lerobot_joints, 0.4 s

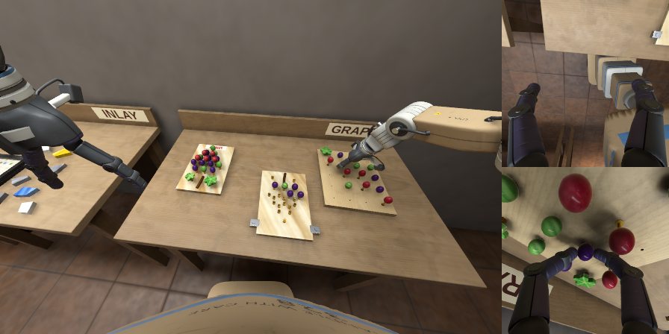R joints 94 37 -122 62 -43 6 0, 576 -395 43, 38 3 -92, -49 85 -18, 21, tips 0 -19 146, 0 19 147. L joints 155 40 -116 128 -76 48 -97, 274 270 321, 0 0 -100, 0 -100 0, 126, tips 0 75 146, 0 -74 147. Torso joints 541. Base. Camera 98 -1 558, 66 0 -75, -1 -100 0
{"right_j1.pos": 93.8, "right_j2.pos": 36.7, "right_j3.pos": -122.3, "right_j4.pos": 61.8, "right_j5.pos": -43.0, "right_j6.pos": 6.1, "right_j7.pos": 0.3, "right_grip.pos": 16, "right_thumb_x.pos": 0.0, "right_thumb_y.pos": -18.7, "right_thumb_z.pos": 146.3, "right_index_x.pos": 0.0, "right_index_y.pos": 18.7, "right_index_z.pos": 147.1, "left_j1.pos": 154.8, "left_j2.pos": 39.9, "left_j3.pos": -115.6, "left_j4.pos": 127.7, "left_j5.pos": -76.0, "left_j6.pos": 48.3, "left_j7.pos": -97.2, "left_grip.pos": 100, "left_thumb_x.pos": 0.0, "left_thumb_y.pos": 74.6, "left_thumb_z.pos": 146.0, "left_index_x.pos": 0.0, "left_index_y.pos": -74.0, "left_index_z.pos": 146.6, "t1.pos": 540.8, "forward.pos": 0.0, "left.pos": 0.0, "turn_left.pos": 0.0}

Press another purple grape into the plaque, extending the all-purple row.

{"right_j1.pos": 94.2, "right_j2.pos": 36.7, "right_j3.pos": -122.2, "right_j4.pos": 62.0, "right_j5.pos": -43.4, "right_j6.pos": 6.1, "right_j7.pos": 0.4, "right_grip.pos": 2, "right_thumb_x.pos": 0.0, "right_thumb_y.pos": -7.0, "right_thumb_z.pos": 141.6, "right_index_x.pos": 0.0, "right_index_y.pos": 0.9, "right_index_z.pos": 139.8, "left_j1.pos": 154.7, "left_j2.pos": 39.8, "left_j3.pos": -115.6, "left_j4.pos": 127.7, "left_j5.pos": -76.0, "left_j6.pos": 48.3, "left_j7.pos": -97.3, "left_grip.pos": 100, "left_thumb_x.pos": 0.0, "left_thumb_y.pos": 74.6, "left_thumb_z.pos": 146.0, "left_index_x.pos": 0.0, "left_index_y.pos": -74.0, "left_index_z.pos": 146.6, "t1.pos": 540.8, "forward.pos": 0.0, "left.pos": 0.1, "turn_left.pos": 0.0}
